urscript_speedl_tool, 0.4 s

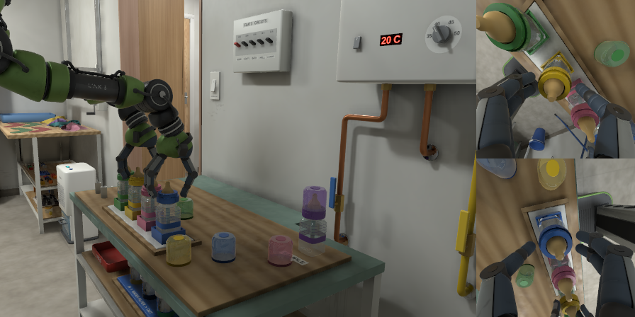R -167 253 909, -13 99 -7, -86 -15 -49, 63, tips 0 -41 145, 12 40 147, -12 39 147. L -281 253 1072, -7 100 1, 99 8 -15, 62, tips 0 40 145, 12 -39 147, -12 -39 147. Base. Camera 400, 0 18 98, 100 -2 0

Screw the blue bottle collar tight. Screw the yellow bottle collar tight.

speedl(in_tool([0.001, 0.000, 0.013, -0.01, 0.00, 0.00]), a=5) # right
rq_move(154) # right
set_thumb([0.000, 0.017, 0.001]) # right
set_index([0.000, -0.019, 0.000]) # right
set_middle([0.000, -0.021, 0.000]) # right
speedl(in_tool([0.000, 0.000, 0.010, 0.00, -0.01, 0.00]), a=5) # left
rq_move(155) # left
set_thumb([0.000, -0.018, 0.000]) # left
set_index([0.000, 0.019, 0.000]) # left
set_middle([0.000, 0.017, 0.000]) # left
set_base([0.000, 0.000, 0.000])
